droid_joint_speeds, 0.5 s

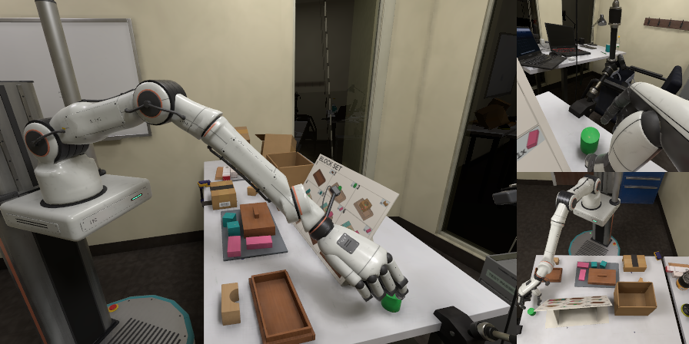R joints -7 68 65 77 -19 -19, 944 81 813, 42 26 -87, 75 -64 17, 42, tips 22 22 177, 22 110 178, 8 62 105, -14 57 94, -31 56 85. Torso joints 578. Camera 836 -483 1295, -32 89 -34, 94 33 -4

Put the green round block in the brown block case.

[-0.01, 0.11, -0.18, 0.25, 0.01, -0.26, 0.73, 0.000, 0.012, 0.000, 0.000, -0.009, 0.000, 0.000, 0.000, 0.000, 0.000, 0.000, -0.002, 0.001, 0.000, -0.002, 0.000]
